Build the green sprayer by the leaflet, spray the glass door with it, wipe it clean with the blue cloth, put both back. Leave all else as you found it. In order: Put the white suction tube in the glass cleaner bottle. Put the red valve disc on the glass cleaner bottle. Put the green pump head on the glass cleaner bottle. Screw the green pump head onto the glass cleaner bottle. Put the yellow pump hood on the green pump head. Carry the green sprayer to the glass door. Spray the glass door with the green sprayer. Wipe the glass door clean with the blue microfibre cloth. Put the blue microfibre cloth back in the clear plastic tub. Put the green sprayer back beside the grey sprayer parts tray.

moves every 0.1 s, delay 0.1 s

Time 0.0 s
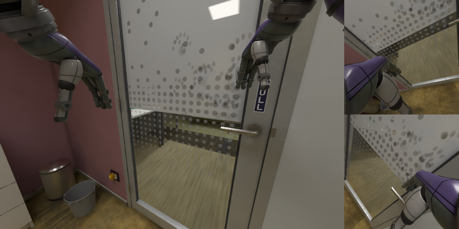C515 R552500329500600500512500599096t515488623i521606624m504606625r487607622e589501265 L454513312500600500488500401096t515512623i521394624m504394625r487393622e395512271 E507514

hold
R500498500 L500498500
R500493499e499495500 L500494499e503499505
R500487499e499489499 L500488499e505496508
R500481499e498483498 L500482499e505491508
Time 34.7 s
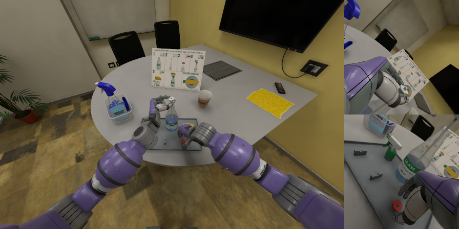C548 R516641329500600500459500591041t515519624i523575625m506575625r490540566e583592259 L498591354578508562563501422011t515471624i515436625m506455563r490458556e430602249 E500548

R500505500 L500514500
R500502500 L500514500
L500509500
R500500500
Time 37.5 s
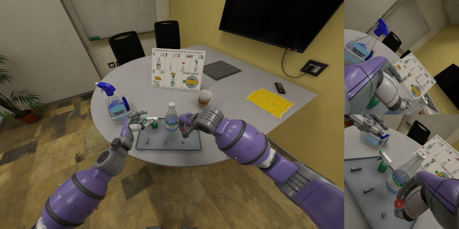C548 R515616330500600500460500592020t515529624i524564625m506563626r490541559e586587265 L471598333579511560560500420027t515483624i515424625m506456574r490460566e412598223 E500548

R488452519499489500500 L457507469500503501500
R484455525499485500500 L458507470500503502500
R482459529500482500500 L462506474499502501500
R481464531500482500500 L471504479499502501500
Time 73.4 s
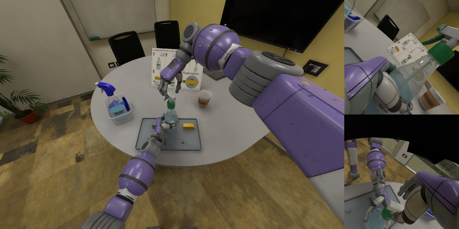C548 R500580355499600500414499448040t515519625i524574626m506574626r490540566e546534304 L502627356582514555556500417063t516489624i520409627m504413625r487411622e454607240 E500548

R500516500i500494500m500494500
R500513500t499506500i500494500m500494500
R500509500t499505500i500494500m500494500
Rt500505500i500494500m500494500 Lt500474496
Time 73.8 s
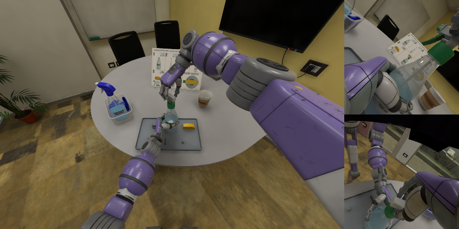C548 R500586355500600499414499448024t515527625i524566626m506566626r490540566e546536304 L502627356582514555556500417063t516489624i520409627m504413625r487411622e454607240 E500548

Rt500505500i500494500m500494500
Rt500506500i500494500m500499500
Rt500501500i500494500m500500499
R500501501500502500500t500504499i500498500m500496499
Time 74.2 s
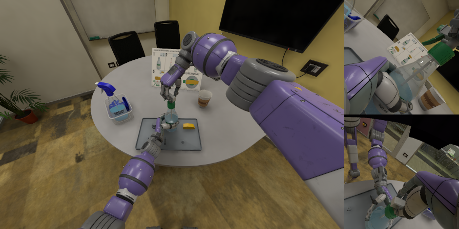C548 R500586355500600500414500448016t515531625i524560626m506563626r490540566e546537304 L502627356582514555555500417063t516489624i520409627m504413625r487411622e454607240 E500548

R500501501501513500500t501513496i498494498m500491497r500500499
R501501500500527500500t502523492i498490496m499487495r500500497e552505497
R502501500500541500500t503528488i497488494m499485493
R501500500500549500500t504527489r500500497
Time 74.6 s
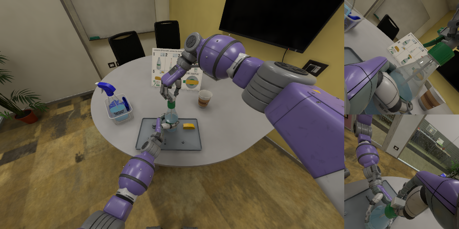C548 R500586355501600500404501471013t514532625i524558626m506562626r490540564e556538303 L502627356582514555555500417063t516489624i520409627m504413625r487411622e454607240 E500548

R500500499500551501500r500500497
R500500499500549502500e539487488
R500499499500546501500r500500497
R500499499500544501500
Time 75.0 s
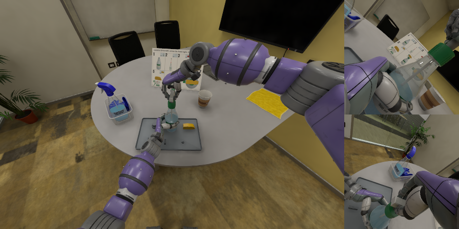C548 R500586355500600500408500539013t515533624i523559625m507562626r490540560e576536299 L502627356582514555555500417063t516489624i520409627m504413625r487411622e454607240 E500548

R500500500500544501500r500501497e506488498
R500499500501545501500
R500499500500547500500
R499499500500549500500r500501499
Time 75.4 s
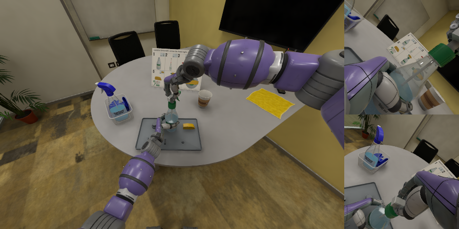C548 R500586355500600500448500585013t515533624i523559625m507562626r490541557e579531298 L502627356582514555555500417063t515489624i521409627m504413625r487411622e454607240 E500548

R499499501500552500500e469497511
R499499500500554500500
R500499500500555499500r500501499
R500499500500554499500e451501508
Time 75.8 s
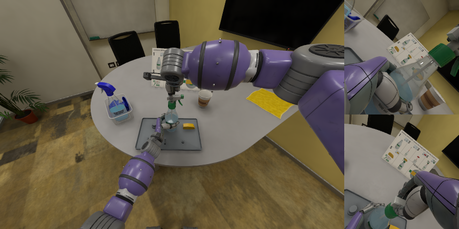C548 R500586355499600500518500598013t515533624i523559625m507562626r490542556e568530301 L502627356582514555555500417063t515490624i521409627m504413625r488411622e454607240 E500548

R500499500500553499500
R500499499500547499500
R500499498500539499500
R500498499500523500500
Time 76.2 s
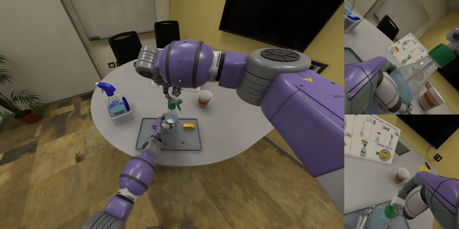C548 R500587355500600500577500564013t515533624i523559625m507562626r490543556e549532304 L502627356582514555555500417063t514489624i521409627m504413625r488411622e455607240 E500548

R500498499500510500500
hold
hold
R500497500t502521492i499489496m499488495 Lt503473496r499504500
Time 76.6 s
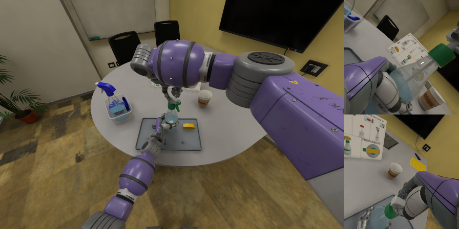C548 R500587355500600500586500552013t515533624i523559625m507562626r490543556e543533304 L502627356582514555555501417063t514490624i521409627m504413625r488411622e455607240 E500548

R500495500t501508498i500496499m499495499e499493501
R500490500t500499500i500501500m500501500e499489501
R500486500t500499500i499501500e498486501
R500484499t500499500i499502500m500501499e500486500
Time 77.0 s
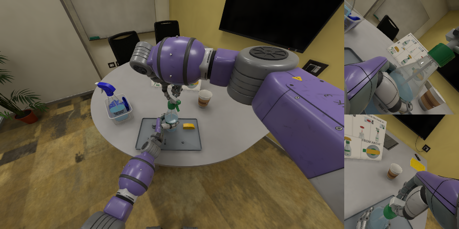C548 R500584355500600501585500552016t515531625i524560625m507563626r490543556e543531304 L502627356582514555556501417063t516489624i521409627m504413625r487411622e455607240 E500548

R500488499499498500500t500499500i499502500m500502500e501489500
R500494500499487500500t500495500i500505500m500505500r500499502e513490500
R500499501500473500500t500490500i500510500m500509500r500499505
R501500500500460500500t500490500i501511500m500509500r500499506
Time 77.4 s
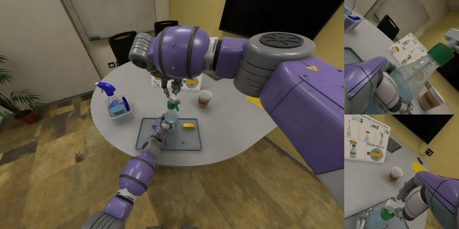C548 R500580355500600500578500562023t515528625i523564625m507567626r490542557e545526304 L502627356582514555556500417063t516489624i520409627m504413625r487411622e455607240 E500548

R501500500500451500500r500499506
R501500500500448500500r500499505
R500500500500447501500m499501499r500499504
R500500499499447501500
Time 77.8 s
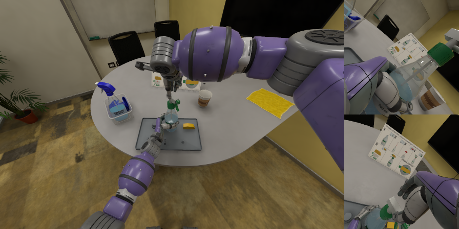C548 R500580355501600500521500598040t515519625i524574625m507574626r490541564e562525302 L502627356582514555556500417063t516489624i520409627m504413625r487411622e454607240 E500548

R500500500500447501500e538504488
R501500500500448501500
R500500500500450501500
R500501501500452501500
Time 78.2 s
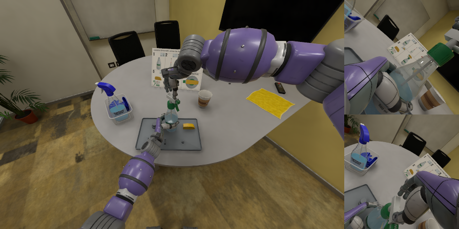C548 R500580354501600500451500587040t515519625i524574625m506575625r490540566e577527298 L502627356582514555556500417063t516489624i520409627m504413625r487411622e454607240 E500548

R500500501500454501500
R500500501499455501500
R500500501499454500500
R500501501500452500500
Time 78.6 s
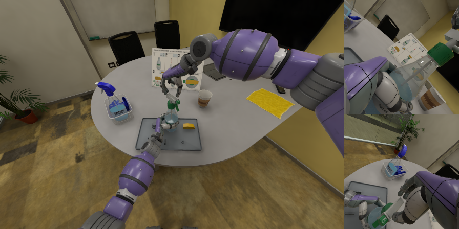C548 R500580355500600500408500539040t515519625i524574625m506575625r490540566e579532298 L502627356582514555556500417063t516489624i520409627m504413625r487411622e454607240 E500548

R500501500500448500500
R499500500500449500500
R499500500500455500500
R499499499500465500500
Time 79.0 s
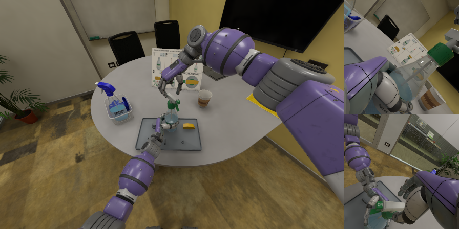C548 R500580355499600500405499470040t515519625i524574625m506575625r490540566e562537303 L502627356582514555556500417063t516489624i520409627m504413625r487411622e454607240 E500548

R500500499500481499500
R500500500501493499500 Lt501473495i500508501r501504500
R502500501
hold
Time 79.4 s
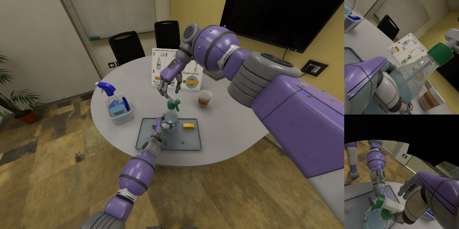C548 R500580355499600500415499448040t515519625i524574625m506575625r490540566e546534304 L502627356582514555556500417063t516489624i520409627m504413625r487411622e455607240 E500548

R500502500t500505500i500496500m500497500 Lt501465492i500514501m501515497r501505500
R500508500t500506500i500495500m500496500 Lt503453485i500523500m501519496r501507500
R500513500t500506500i500495500m500496500 Li500523500m501520496
R500515500t500506500i500495500m500496500 Lt504451484i500523499m500521496r500508499
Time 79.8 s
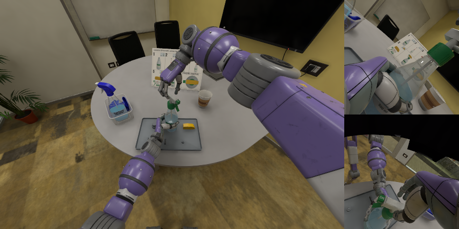C548 R500582355500600500415500448032t515524625i524570625m506572625r490540566e546535304 L502627356582514555556500417062t515489624i521410627m504413625r488411622e455607240 E500548

R500514500t500505500i500495500m500496500
R500508500t500505500i500495500m500496500
Rt500505500i500495500m500496500 Li500520500
Rt500505500i500495500m500496500
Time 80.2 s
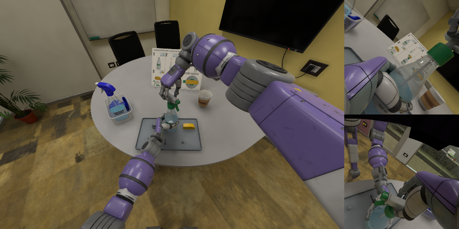C548 R500587355500600500415500448020t515530625i524564626m506567625r490540566e546537304 L502627356582514555556500417061t516489624i520412627m504414625r487412621e454607240 E500548

Rt500505500i500494500m500496500
Rt500501499i500499499m500498500
R500500500500504500500t501514495i499494498m500495498r500500499
R500500501500516500500t503531486i497486494m500487494r500500497e533502499
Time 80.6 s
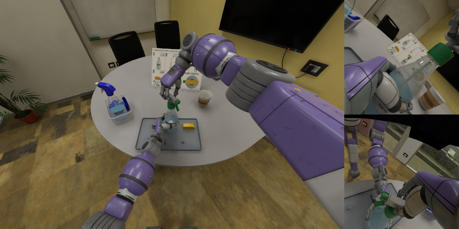C548 R500586355500600500414500448016t515532625i524561625m506564625r490540566e546537304 L502627356582514555556500417061t516489624i520411627m504414625r487412621e455607240 E500548

R501500500500530500500t506544475i496478490m499480489
R502500499500543500500t507543475i496478490m499479489r500500497
R501499499500549501500i496478490r500500497
R500499499500550501500e547492487
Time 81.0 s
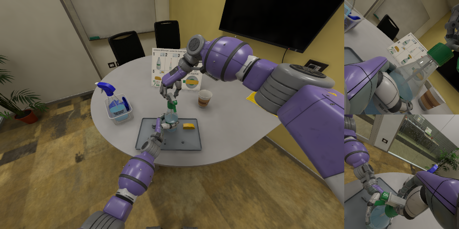C548 R500587355501600500400501492012t514535624i524560625m507564625r490540562e564539302 L502627356582514555555500417061t516489624i520411627m504414625r487412621e454607240 E500548

R499499499500549501500r500500497
R499499500500547501500m496478489
R500500499500543501500t509542476r500501497
R500499500500543501500
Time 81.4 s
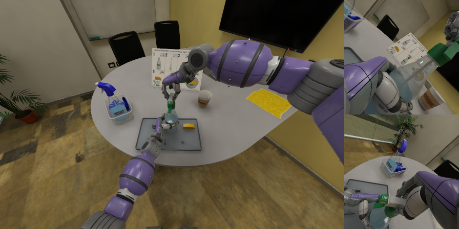C548 R500587355501600500417501556011t513535624i527558625m508564625r490540559e578535298 L502627356582514555555500417061t516489624i520411627m504414625r487412621e455607240 E500548

R500499500500544501500
R499499500500547500500t510542475r500501499
R499499500500550500500
R499499500501550500500
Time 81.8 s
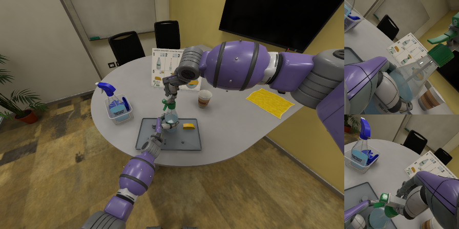C548 R500587355500600499466501594012t514535624i527558625m508564625r490542557e577531298 L502627356582514555555500417061t515489624i521411627m504414625r487412621e455607240 E500548

R500499500501545500500t510542475r499501499
R500499500500539499500e469499508
R500499500500536499500
R500499500500535499500
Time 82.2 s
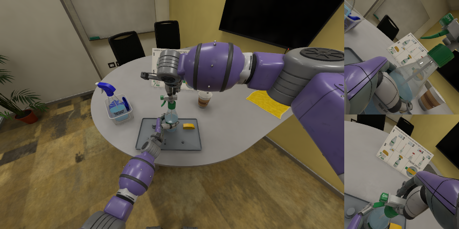C548 R500587355499600500526500597012t514535624i527558625m508564625r489543556e566531302 L502627356582514555555500417061t515489624i521411627m504414625r487412621e455607240 E500548

R500499500500534500500
R500499499500532500500t512542475i493479490m497476487e469501503
R500499499500531500500
R500499499500530499500t517542475
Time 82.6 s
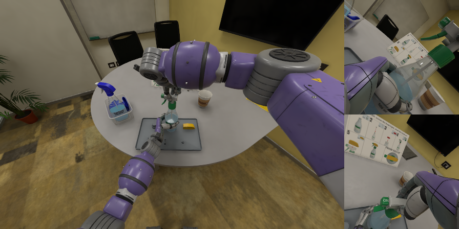C548 R500587355499600500566500575012t508535623i520558625m507566625r489543556e553532304 L502627356583514554555501416061t514489624i521412627m504414625r487411621e454607240 E500548

R500499499499528500500t521543474i502480491
R500499499499526500500e474497499
R501499499500523500500t524544473i500484492
R500499500500521499500t525544473i494488494m497472485e479494496
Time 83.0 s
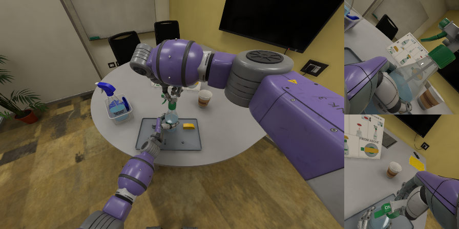C548 R500587355499600500589500546009t505535623i527552623m508567625r489543556e542533304 L502627356583514554554501416061t514489624i521412627m504414625r488411621e454607240 E500548

R500499500499518500500m496473486
R500499500499514500500t526544473m496472485
hold
Rm494471484 Lt507451484
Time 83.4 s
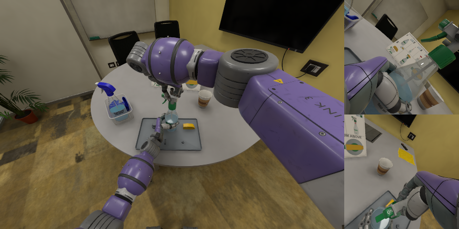C548 R500587355500600501596500526009t502536622i521553623m511566625r489543556e535532303 L502627356583514554554501416061t513489624i521412627m504414625r488411621e453607241 E500548

hold
R500498499499502500500
Ri499489495
Lt508450484i498519500
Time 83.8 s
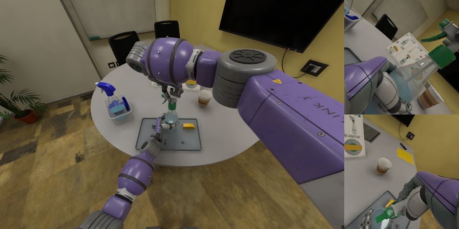C548 R500587355500600501597499526009t501536622i521552623m510567625r489543556e534532303 L502627356583514554554501416061t514489624i522412627m504414625r488411621e453607240 E500548

Rt520531487i500493497m496479490
Rt505508498i500498499m498495498
Rt500499500i499501500m500501500
Rt501498500i499502500
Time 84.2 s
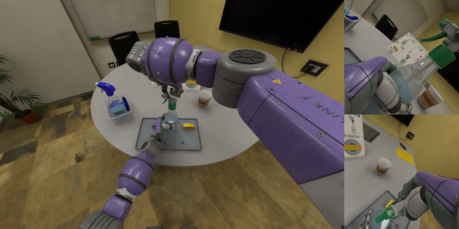C548 R500587355500600501597499525010t500535622i522552623m510567625r489543556e534532303 L502627356583514554554501416061t514489624i521412627m504414625r488411621e453607240 E500548

Rt502498500i500503500m500501500
Rt502498500i500503500m500502500 Lt509450484
Rt506492501i500509501m499506500r500499502
Rt511485502i501519502m497512499r500499505
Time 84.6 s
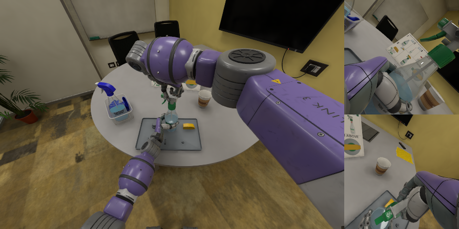C548 R500586355500600500597500524017t500531622i521556623m511570626r489543556e534532303 L502627356583514555555502417061t515489624i521412627m504414625r487412621e455607240 E500548

Rt512483502i502525502m496517499r501499505
Rt508490501i502515501m495513499r501499506
Rt504496500i501505500m498503500r500499505
Rt502500500m500495500r500499504
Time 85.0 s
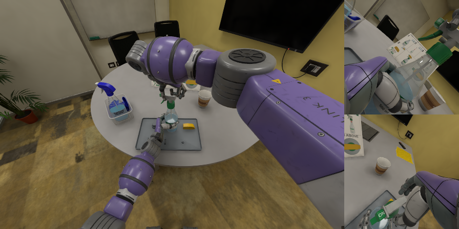C548 R500586355500600500597500524054t513515624i523580625m506587625r490541563e534532303 L502627356582514555556500417061t518489624i520411627m503415625r487413621e455607240 E500548

R500497500m501493500 Lt503451484i500521500r500508500
R500488500m500494500
R501479500
R504475500500499500500e507483500
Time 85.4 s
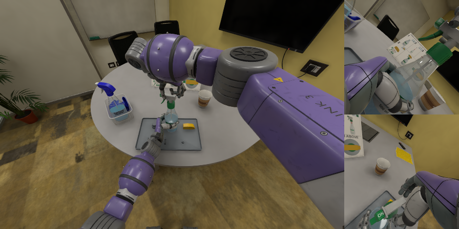C548 R500583355500600500597500524049t514515624i523579625m506580625r490540566e534531303 L502627356582514555556500417061t518489624i520411627m503415625r487413621e455607240 E500548

R510479500500496500500e517483501
R519488500500491500500e529485503
R527497499500486500500e542490503 Lt502451484r501507500
R533503499500482500500e549494501
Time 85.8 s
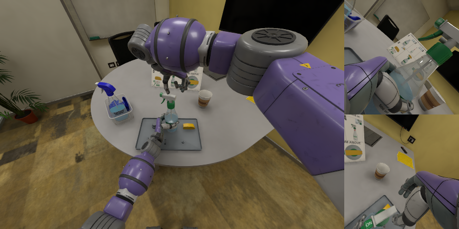C548 R505576355500600500595500533049t514515624i523579625m506579625r490540566e541525303 L502627356582514555556500417061t518489624i520411627m503415625r487413622e455607240 E500548

R536506499500481500500e553497497
R534510499499481500500e548500495
R530515499499480500500e544503493
R522519500500481500500e537506492
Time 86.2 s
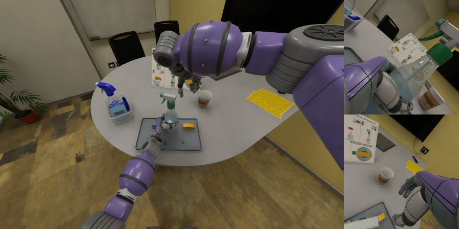C548 R519580354500600500582500557049t514515624i523579625m506579625r490540566e561523303 L502627356582514555556500417061t517489624i520411627m503414625r487413622e454607240 E500548

R517523500500481501500e531508492
R511529499500481500500e525512493 Lt502451484i501521500
R507533499500481500500e520514494
R502536500500481500500e514515495
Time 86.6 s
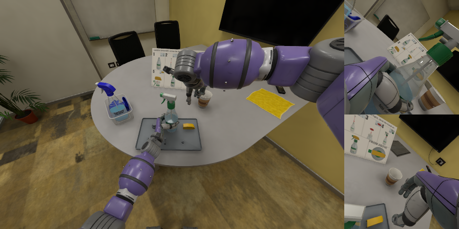C548 R525590354500600500563500578049t514515624i523579625m506579625r490540566e574526299 L502627356582514555556500417061t517489624i520411627m503414625r487413622e454607240 E500548

R500537501500481500500
R500538500500481500500
R500539500500481501500
R500539500500480501500
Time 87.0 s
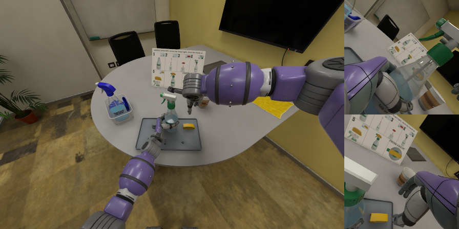C548 R526606354500600500540500592049t514515624i523579625m506579625r490540566e579534298 L502627356582514555556500417061t516489624i520411627m504414625r487413622e455607240 E500548

R500538500500480501500e508516495 Lt501451484
R501538500500481500500e506514496
R500534500501483500500e504514496
R500527500501487500500e502513497
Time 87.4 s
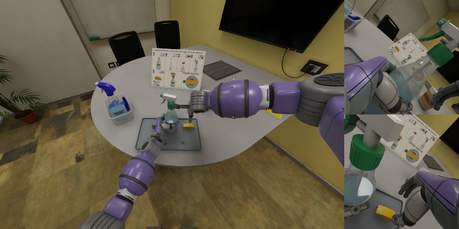C548 R526621354500600499513501599049t514515624i523579625m506579625r490540566e582540296 L502627356582514555556500417061t515489624i520412627m504414625r487413622e454607240 E500548

R500519500500491501500e501508498
R500510500500495501500
R500503500
hold
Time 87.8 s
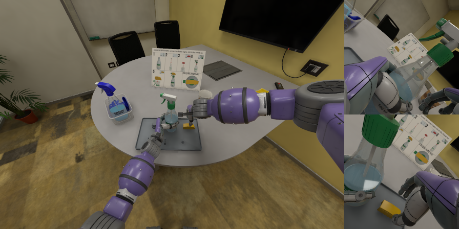C548 R525628354500600500501500600049t514515624i523579625m506579625r490540566e583544295 L502627356582514555556500417061t515489624i520412627m504414625r487412622e454607240 E500548

hold
R500510501500501500500t501503500i500497500m500497500
R501521501t501505500i500498500m500498500
R501527500500501499500t502520497i500491499m500491498r500500498
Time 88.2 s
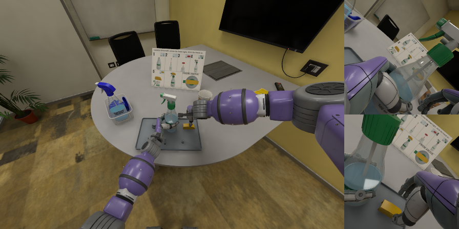C548 R526630354500600500502500600046t515517624i523577625m506577625r490540566e583545295 L502627356582514555556500417061t515489624i520412627m504414625r487412622e454607240 E500548

R500525500t500502500i500499500m500499500r500500501
R500521500t501513497i500492499m500493499r500500499
R500516500t499491502i500503501m500503502r500500501
R500509500
